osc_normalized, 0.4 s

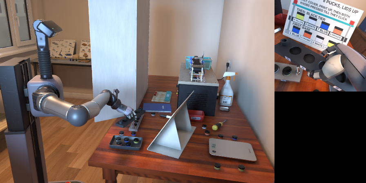R 516 -65 112, 32 43 -85, 80 -60 0, 32, tips 14 8 105, 13 68 105, 5 38 53, -8 36 47. Base. Camera 419 -1288 676, 10 94 -32, 99 -10 1

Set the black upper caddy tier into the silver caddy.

[0.176, 0.481, -0.032, -0.004, 0.008, 0.271, 0.59, 0.000, 0.000, 0.000, 0.000, 0.000, 0.000, 0.000, 0.000, 0.000, 0.000, 0.000, 0.000, 0.000, 0.000, 0.000]
